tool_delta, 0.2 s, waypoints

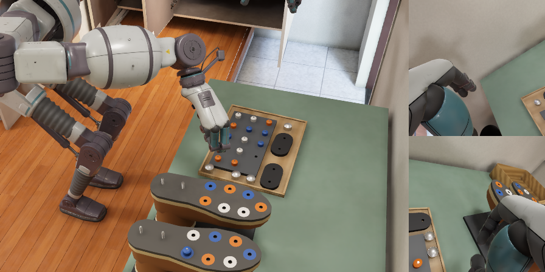R 22 903 923, 1 100 -1, 43 -1 -90, 9, tips 24 38 133, 26 79 135, 8 55 93. L 187 706 1304, 0 100 0, -97 0 26, 119, tips 22 14 152, 30 -130 154, 6 -130 154. Base. Camera 1052, 0 69 73, 100 0 0

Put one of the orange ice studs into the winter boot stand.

R518475544500501499501t500500500i500500500m500500500 L500500500 B500500500
